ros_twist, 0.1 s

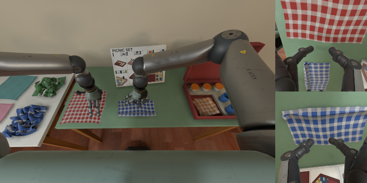R 455 -12 84, 1 0 -100, -4 100 0, 35, tips 0 -27 145, 23 103 129, 0 25 146, -23 103 129. L 460 262 81, -1 1 -100, 100 0 -1, 35, tips 0 27 145, 23 -102 129, 0 -25 147, -23 -102 129. Base. Head 0 54. Camera 129 1 666, 58 0 -81, 0 -100 0

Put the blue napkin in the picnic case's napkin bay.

right_twist: {linear: {x: 0.009, y: 0.009, z: -0.003}, angular: {x: -0.03, y: 0.04, z: -0.13}}
right_gripper: {position: 0.035}
right_thumb: {thumb_x: 0.000, thumb_y: 0.000, thumb_z: 0.000}
right_index: {index_x: 0.000, index_y: 0.000, index_z: 0.000}
right_middle: {middle_x: 0.000, middle_y: 0.000, middle_z: 0.000}
right_ring: {ring_x: 0.000, ring_y: 0.000, ring_z: 0.000}
left_twist: {linear: {x: 0.014, y: 0.019, z: 0.003}, angular: {x: 0.00, y: 0.00, z: 0.00}}
left_gripper: {position: 0.036}
left_thumb: {thumb_x: 0.000, thumb_y: 0.000, thumb_z: 0.000}
left_index: {index_x: 0.000, index_y: 0.000, index_z: 0.000}
left_middle: {middle_x: 0.000, middle_y: 0.000, middle_z: 0.000}
left_ring: {ring_x: 0.000, ring_y: 0.000, ring_z: 0.000}
cmd_vel: {linear: {x: 0.000, y: 0.000}, angular: {z: 0.00}}
head: {pan: 0.00, tilt: 0.00}
